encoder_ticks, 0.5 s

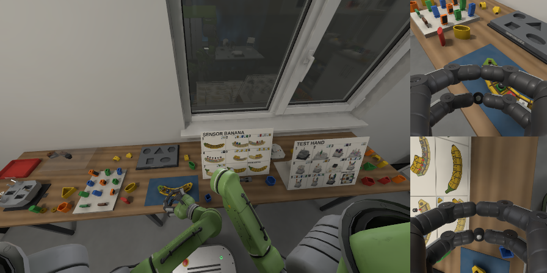R joints -27 -45 59 106 106 130 -30, 396 -161 167, 40 -28 -87, -91 -5 -41, 0, tips 18 -8 130, 18 4 130, -18 13 130, -18 -13 130. L joints -59 -52 79 55 70 134 -34, 363 138 121, 55 71 -44, 79 -61 0, 0, tips 19 8 130, 18 -5 130, -18 -13 130, -18 13 130. Torso joints 713. Base. Camera 111 -8 800, 69 -7 -73, -10 -100 0
1744,1540,2716,3254,3258,3530,1708,0,18,-8,130,18,4,130,-18,13,130,-18,-13,130,1379,1461,2952,2679,2840,3572,1660,0,19,8,130,18,-5,130,-18,-13,130,-18,13,130,713,0,0,2048

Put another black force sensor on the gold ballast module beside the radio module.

1745,1541,2715,3254,3258,3530,1708,0,18,-7,129,18,2,129,-18,10,129,-18,-10,129,1600,1523,2926,2722,3036,3467,1642,0,19,7,130,18,-2,129,-18,-10,129,-18,10,129,712,0,0,2048
